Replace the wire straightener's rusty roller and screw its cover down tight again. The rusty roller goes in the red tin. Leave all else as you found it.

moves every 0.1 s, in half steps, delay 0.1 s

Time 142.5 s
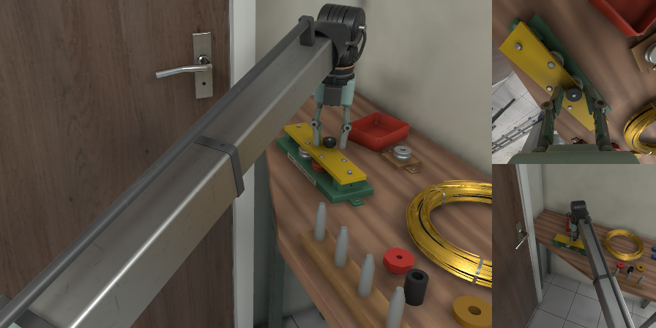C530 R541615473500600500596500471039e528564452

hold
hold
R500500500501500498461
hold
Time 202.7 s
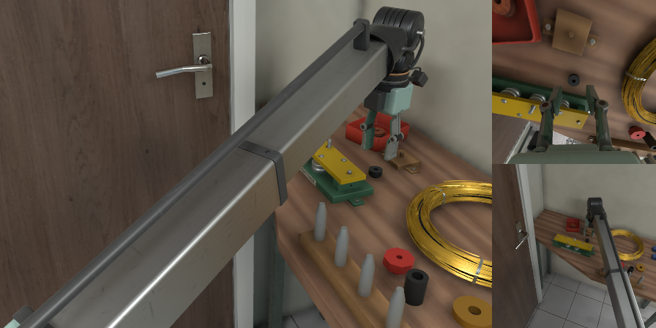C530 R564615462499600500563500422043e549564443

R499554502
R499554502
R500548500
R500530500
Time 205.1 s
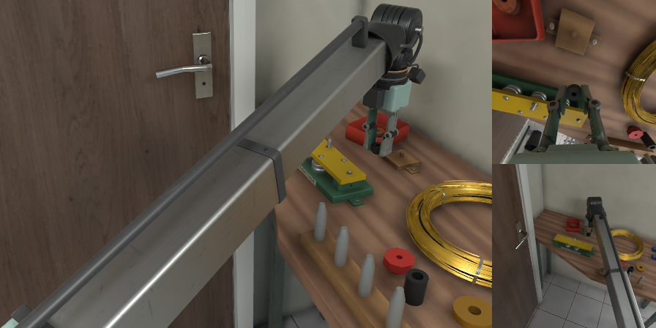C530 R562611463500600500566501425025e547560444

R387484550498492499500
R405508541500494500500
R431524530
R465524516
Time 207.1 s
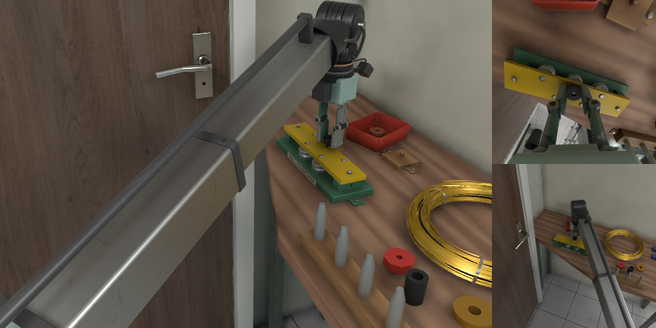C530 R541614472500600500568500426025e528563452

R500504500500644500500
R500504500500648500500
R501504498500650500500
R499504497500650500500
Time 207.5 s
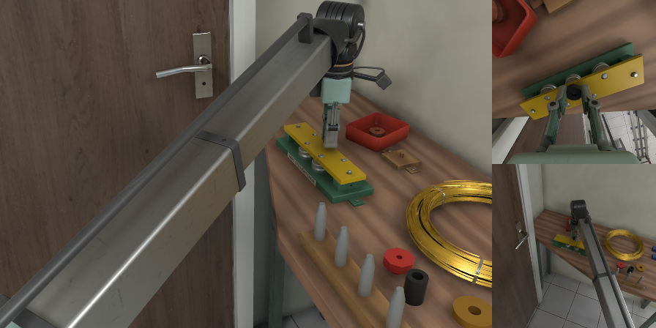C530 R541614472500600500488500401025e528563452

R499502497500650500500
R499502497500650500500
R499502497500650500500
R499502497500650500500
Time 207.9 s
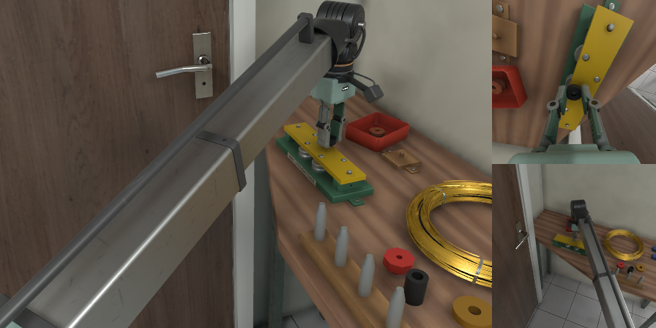C530 R541614473500600500418500442025e528563452

R500502496500650500500
R498502495500650500500
R498502495500650500500
R497502496500650500500
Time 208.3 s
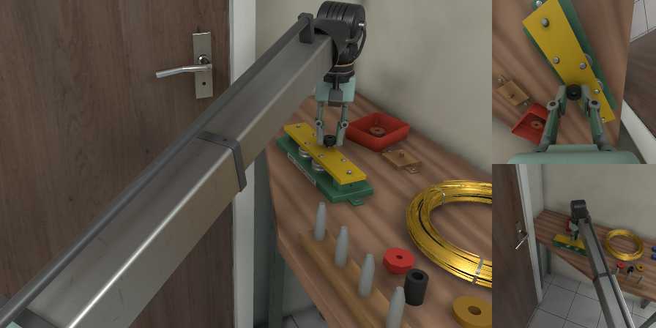C530 R541614473500600500402500522025e528563452

R497502496500650500500
R497502496499650502500
R497502496499650502500
R497502496499650502500
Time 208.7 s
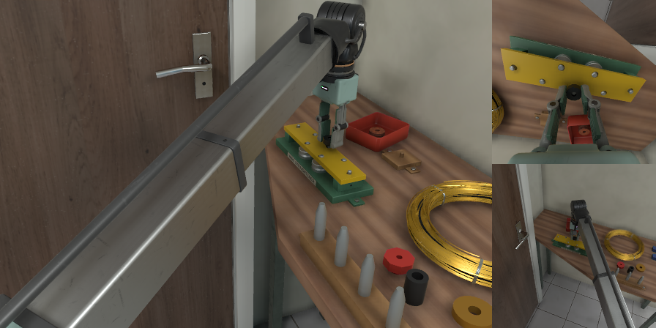C530 R541614473500600500451500587025e528563452

R495502497500650500500
R495502497500650500500
R496502498500650500500
R496502498502650501500
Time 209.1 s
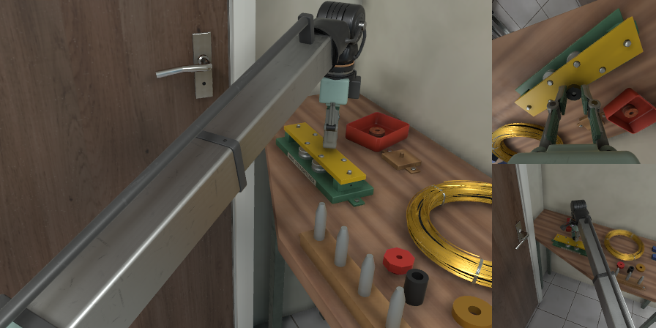C530 R542614472501600500532500595025e528563452

R496502498502650501500
R496502498502650501500
R496502500500650500500
R496502500500650500500
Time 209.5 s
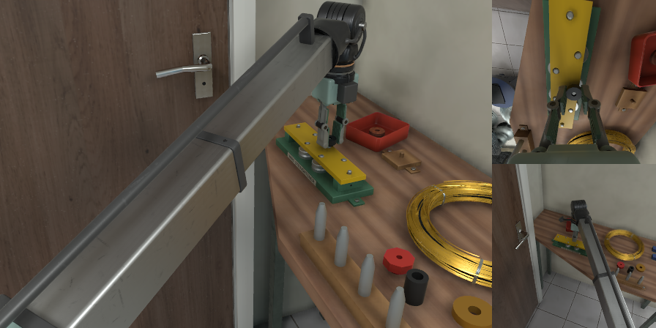C530 R541614472500600500587500549025e528563452

R497502501500644500500
R497502501500604500500
R497502501500560500500
hold
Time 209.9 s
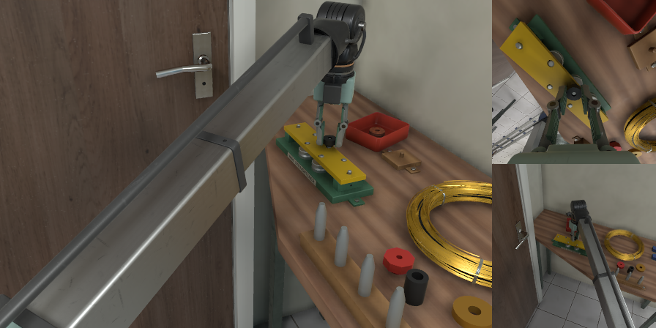C530 R541614472500600500596500473025e528563452

hold
hold
hold
R498502499500498500514
hold
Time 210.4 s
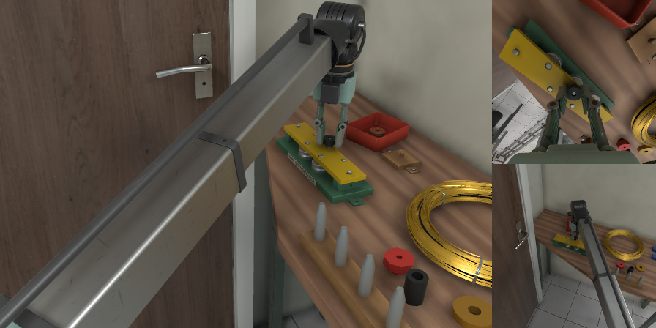C530 R541614472500600500593500464025e528563452

hold
hold
hold
hold
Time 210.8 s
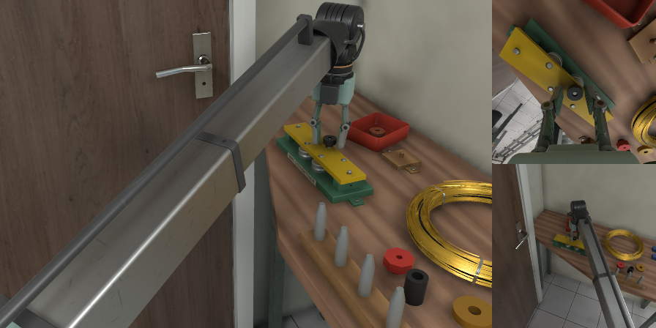C530 R541615472500600500593500464039e527564452

R502498501500476500500
R500498500500432500500
R500500500500390500500
R500500500500366500500
R500500500500356500500
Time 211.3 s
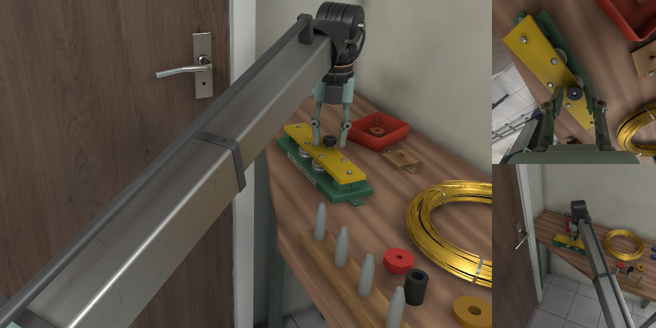C530 R541614472500600500600500492039e528563452

R500500500500354500500
R500500500500354500500
R500500500500354500500
R500500500500354500500
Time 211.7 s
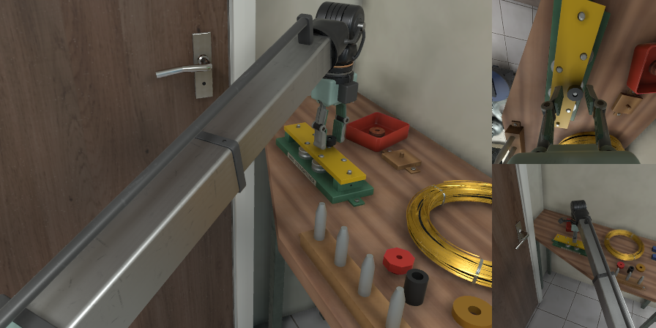C530 R541614472500600500581500559039e527564452

R500500500500352500500
R500500500500352500500
R500500500500354500500
R500500500500354500500
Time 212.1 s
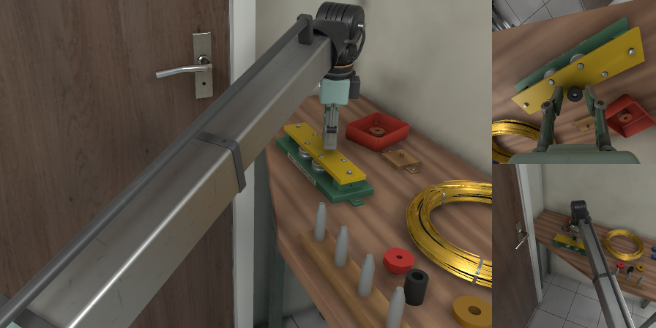C530 R541614472500600500501500600039e528564452

R500500500500354500500
R500498500498354499500
R500498500498354499500
R500498500500354500500
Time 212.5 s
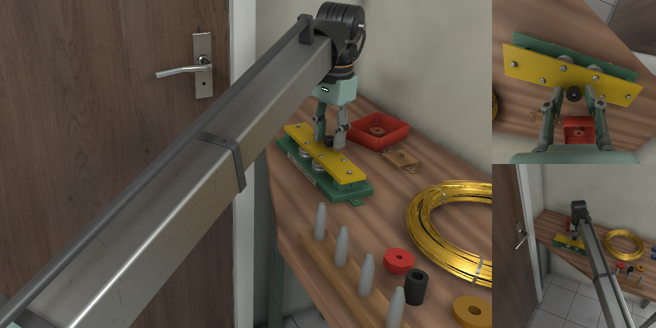C530 R541614472500600500435500576039e528563452

R500500500500352500500
R500500500500352500500
R500500500500354500500
R500500500500354500500
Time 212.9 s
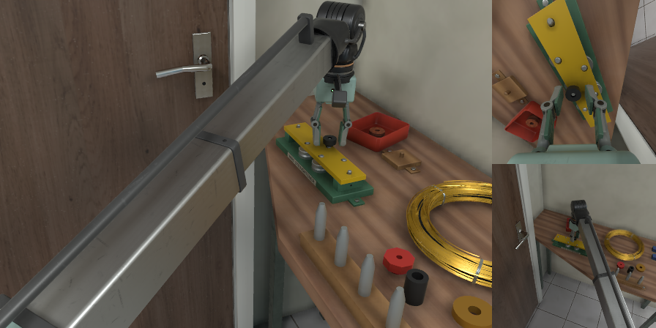C530 R541614472500600500400500493039e528563452

R500500500500354500500
R500500500500354500500
R500500500500354500500
R500500500500354500500
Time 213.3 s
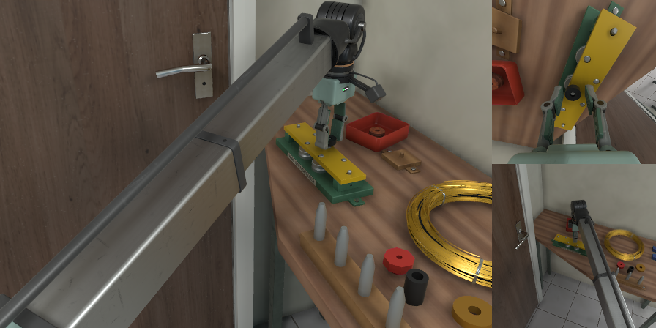C530 R541614472500600500438500422039e528563452

R500500500500352500500
R500500500500352500500
R500500500500352500500
R500500500500374500500
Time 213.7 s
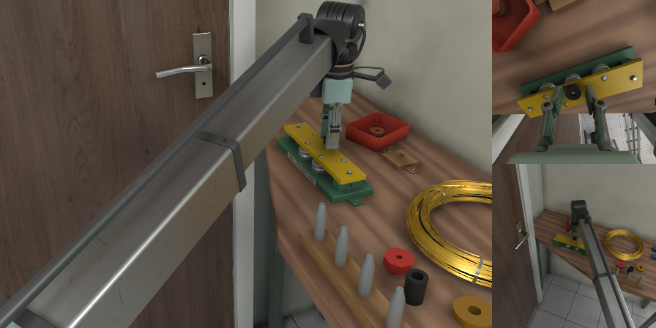C530 R541614472500600500515500401039e528563452

R500500500500410500500
R500500500500448500500
R500500500500476500500
hold
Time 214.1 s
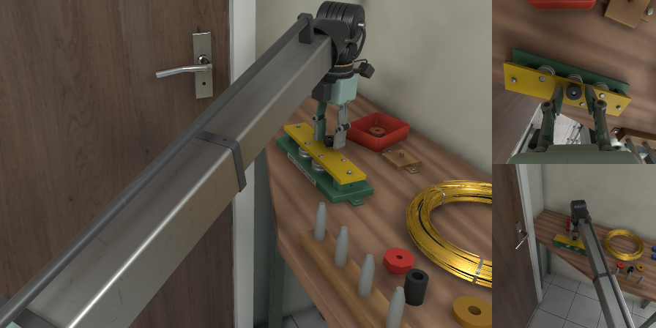C530 R541614472500600500568500426039e528563452

hold
R500500500500500500461
hold
hold
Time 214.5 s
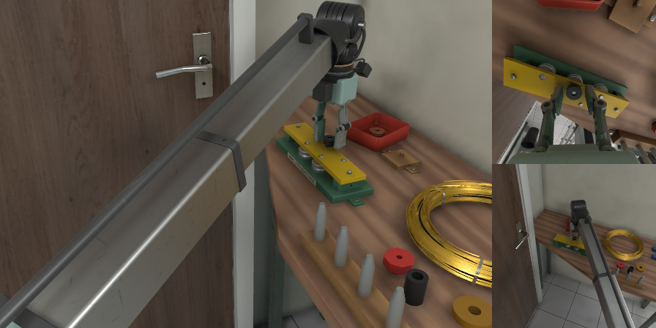C530 R541614472500600500571500429039e528563452

hold
hold
hold
R500500500500524500500
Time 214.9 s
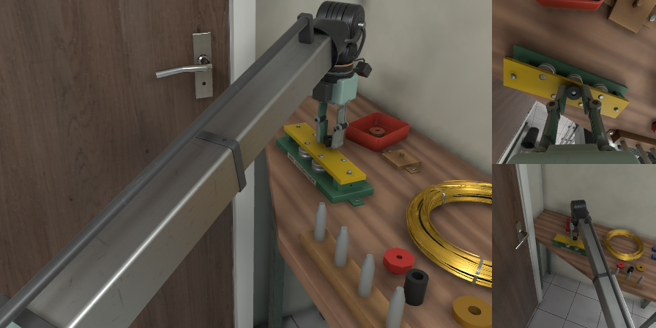C530 R541614472500600500570500429026e528563452

R500500500500570500500
R500500500500612500500
R500500500500636500500
R500500500500644500500
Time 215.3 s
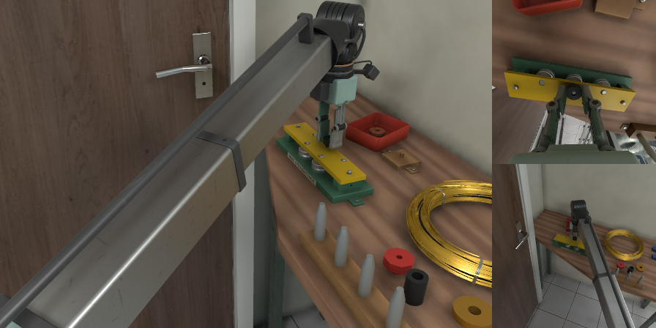C530 R541614472500600500547500412026e528563452

R501500498500648500500
R501500498500650500500
R501500498500650500500
R501500498500648500500
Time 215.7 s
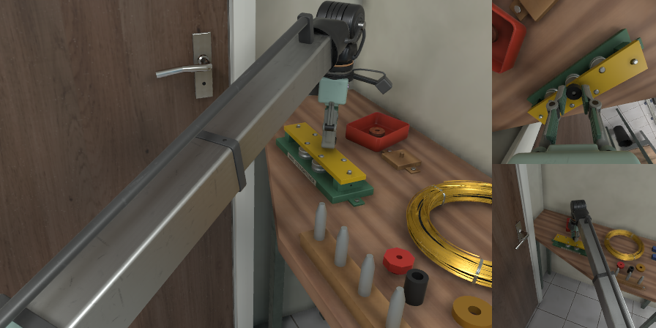C530 R541614473500600500478500403026e528563452

R500500496500648500500
R500500496500648500500
R500500496500650500500
R498500495498650499500
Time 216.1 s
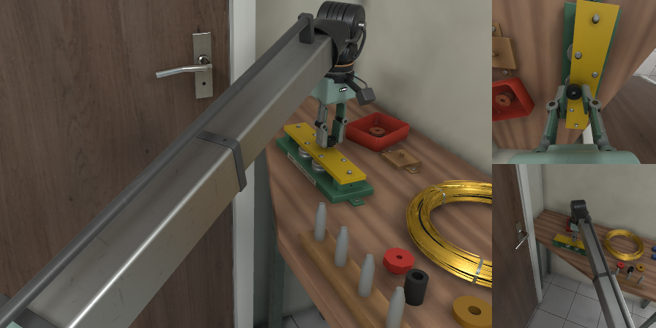C530 R541614473500600500408500461026e528563452

R498500495498650499500
R498500495498648499500
R496500494499648502500
R496500494499648502500
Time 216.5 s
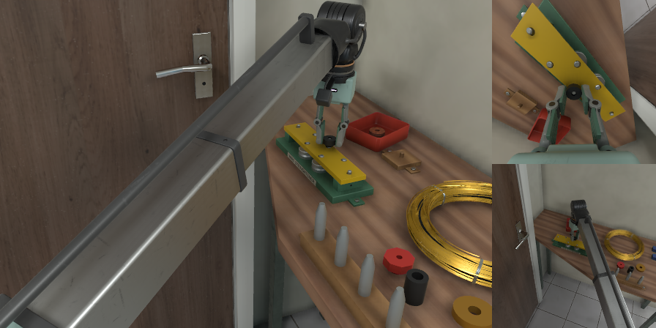C530 R541614473500600501409500542026e528563452

R496500496499648502500
R496500496499648502500
R496500496499648502500
R495500497499650502500
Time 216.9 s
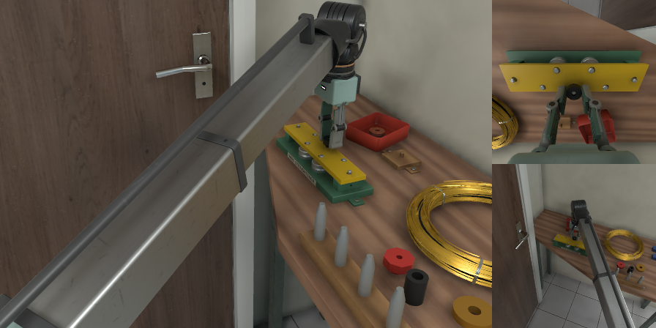C530 R542614473500600500470500596026e528563452

R495500497499650502500
R495500497499648502500
R494500499500648500500
R496500500500648500500
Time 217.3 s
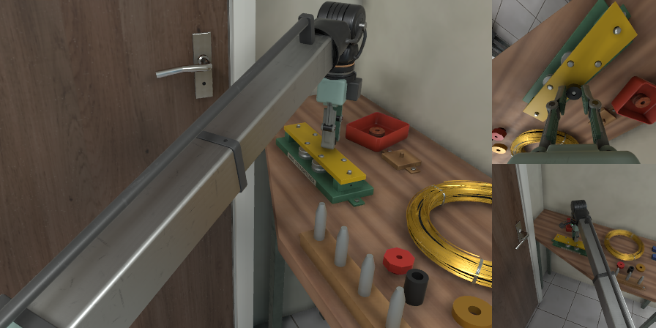C530 R542614472501600500542500591026e528563452

R496500500502648501500
R496500500502648501500
R497500501502648501500
R497500501500624500500
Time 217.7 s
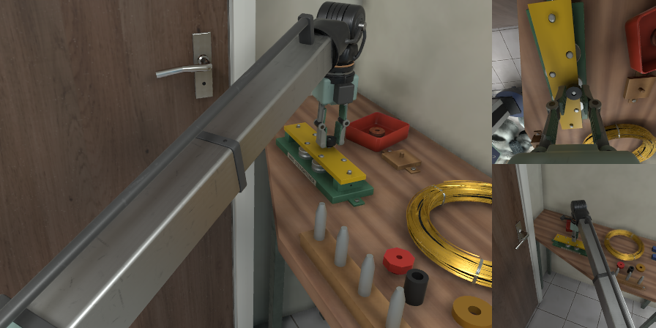C530 R541614472500600500596500530026e528563452

R497500501500580500500
hold
hold
hold
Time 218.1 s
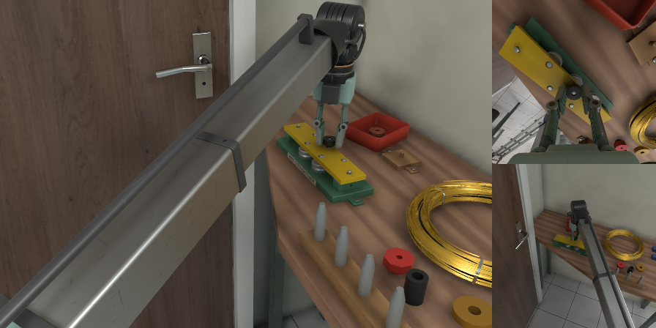C530 R541614472500600500594500467026e528563452

hold
R499500502500500500512
hold
hold
hold
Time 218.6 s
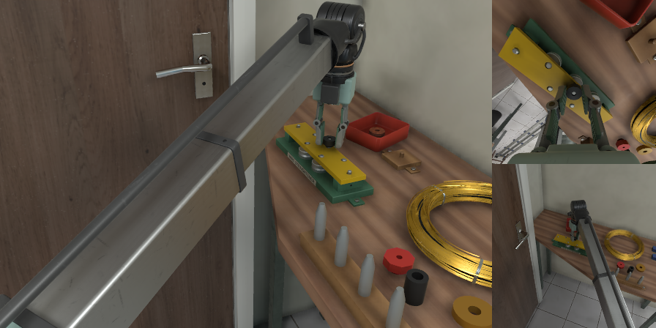C530 R541614472500600500593500464031e528563452

hold
hold
R501500498500492500500
R501500498500454500500
R500500500500410500500
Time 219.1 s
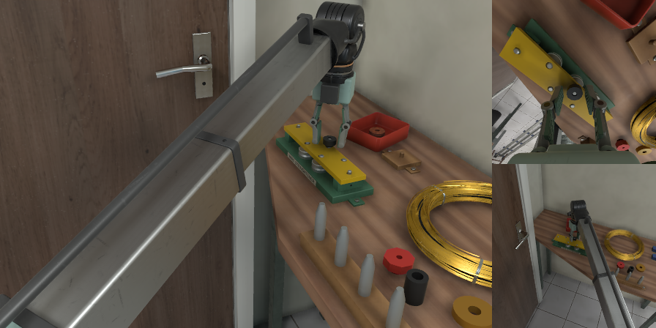C530 R541614472500600500594500467038e528563452

R500500500500376500500
R500500500500360500500
R500500500500356500500
R500500500500354500500
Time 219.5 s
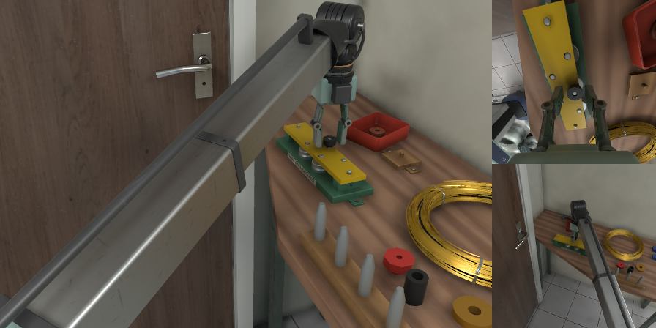C530 R541614472500600500598500522038e528563452

R500500500500354500500
R500500500500352500500
R500500500500352500500
R500500500500352500500
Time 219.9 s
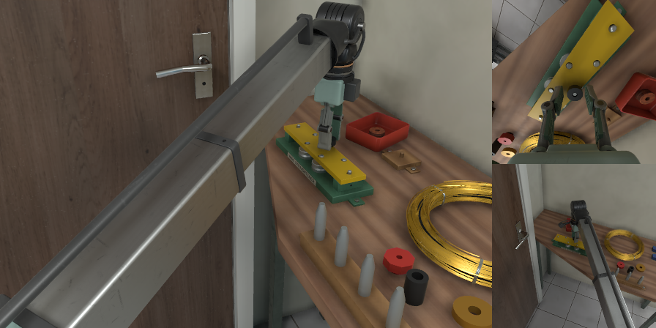C530 R541614472500600500541500591038e528564452

R500500500500354500500
R500500500500354500500
R500500500500354500500
R500500500498354499500
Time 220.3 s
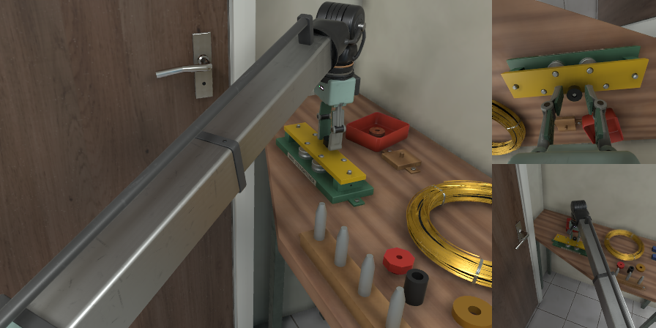C530 R541614472500600501460500592038e528564451

R500500500498354499500
R500500500498354499500
R500500500500354500500
R500500500500354500500
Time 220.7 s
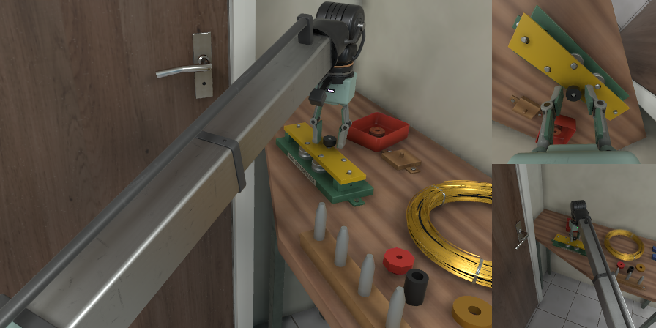C530 R541614472500600500410500543038e528563452

R500500500500352500500
R500500500500352500500
R500500500500352500500
R500500500500354500500
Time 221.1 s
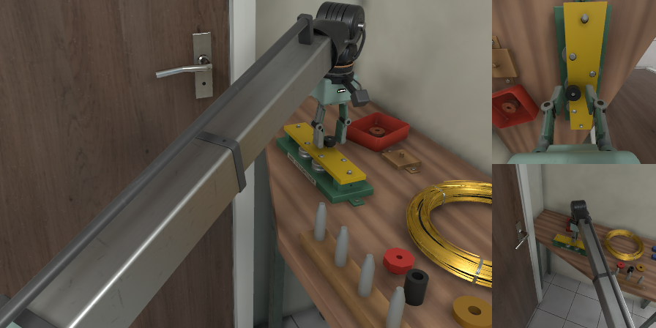C530 R541614472500600500407500462038e528563452

R500500500500354500500
R500500500500354500500
R500500500500354500500
R500500500500354500500
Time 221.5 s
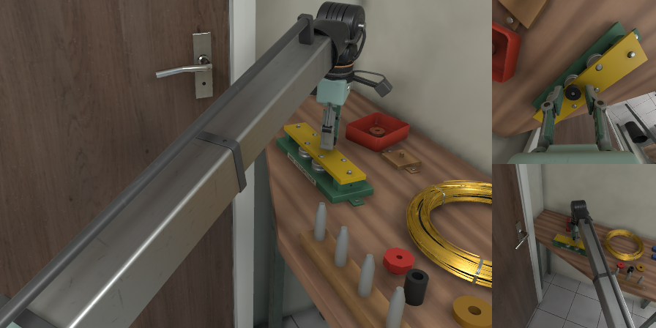C530 R541614472500600500474500403038e528563452

R500500500500354500500
R500500500500360500500
R500500500500390500500
R500500500500428500500
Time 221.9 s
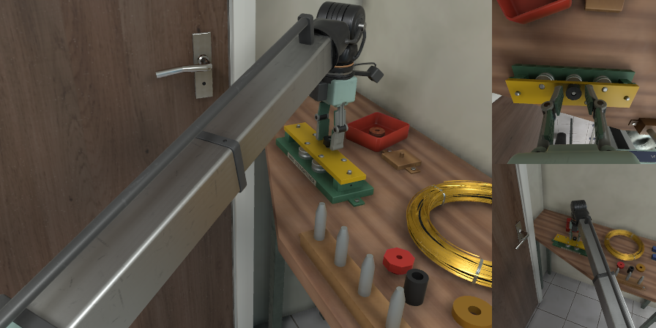C530 R541614472500600500552500415038e528563452

R500500500500462500500
hold
hold
R500500500500500500462
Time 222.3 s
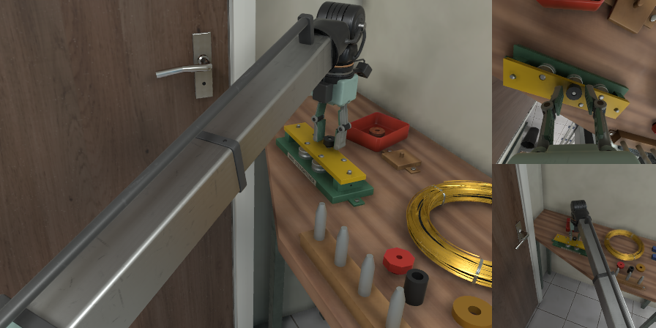C530 R541614472500600500571500429038e528563452

hold
hold
hold
hold
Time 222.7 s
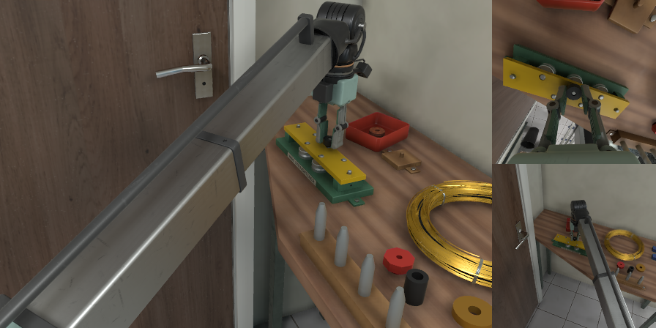C530 R541614472500600500571500429025e528563452

hold
R500500500500508500500
R500500500500546500500
R500500500500592500500
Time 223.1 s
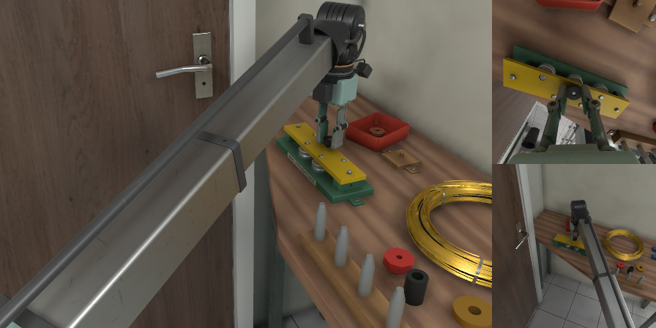C530 R541614472500600500569500428025e528563452

R500500500500626500500
R500500500500642500500
R500500500500646500500
R501500498500648500500
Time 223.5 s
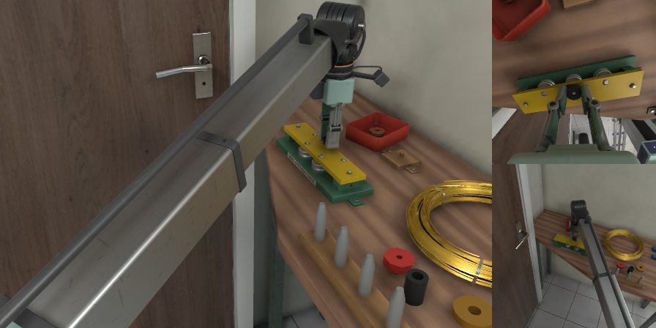C530 R541614472500600500509500400025e528563452

R501500498500650500500
R501500498500650500500
R499500497500650500500
R500500496500648500500
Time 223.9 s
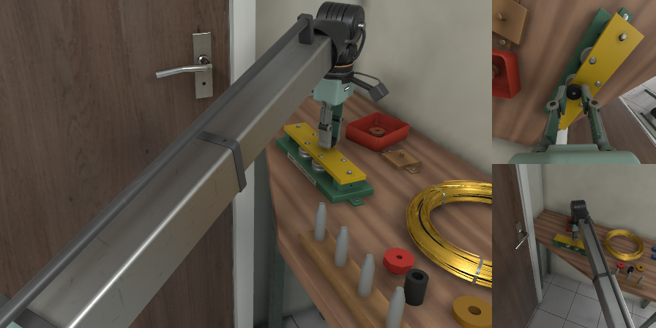C530 R541615473500600500432500427025e528563452

R500500496500648500500
R500500496500648500500
R498500495500650500500
R498500495499650502500
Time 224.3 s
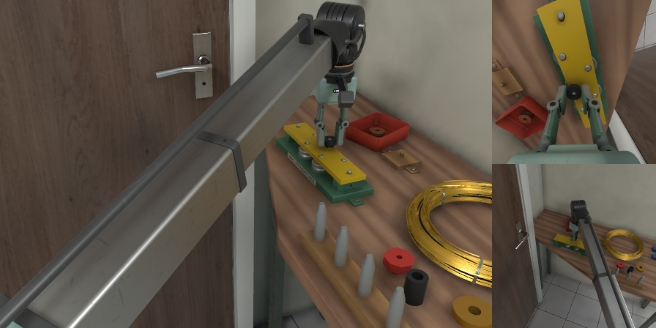C530 R541615473500600500400500491025e528563452

R498500495499650502500
R498500495499648502500
R496500496499648502500
R496500496499648502500
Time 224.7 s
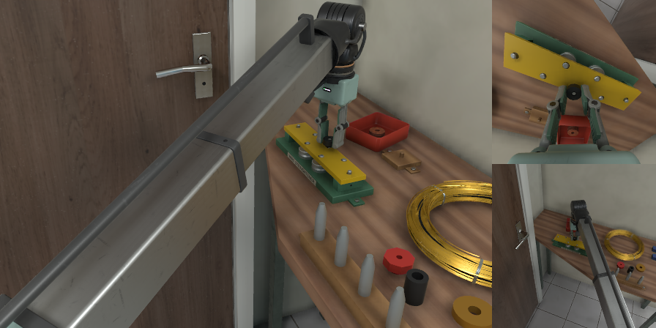C530 R542615473500600500434500575025e528563452

R496500496499648502500
R496500496499648502500
R495500497499648502500
R495500497500650500500
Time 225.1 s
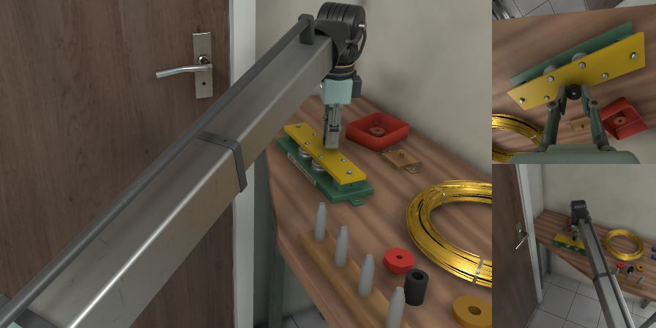C530 R542615472500600500512500599025e528564452

R495500497500650500500
R496500500502648501500
R496500500502648501500
R496500500502648501500
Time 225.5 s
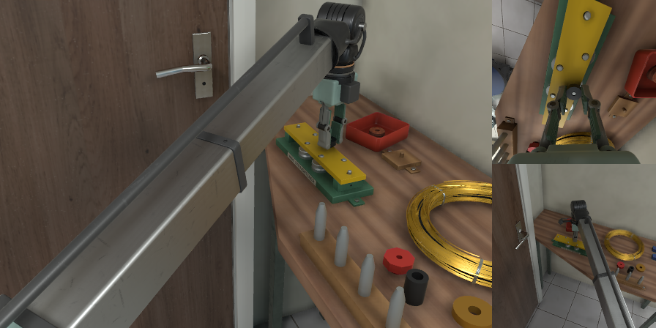C530 R541615472500600500575500566025e528564452

R496502500502648501500
R497502501500642500500
R497502501500602500500
R497500501500558500500
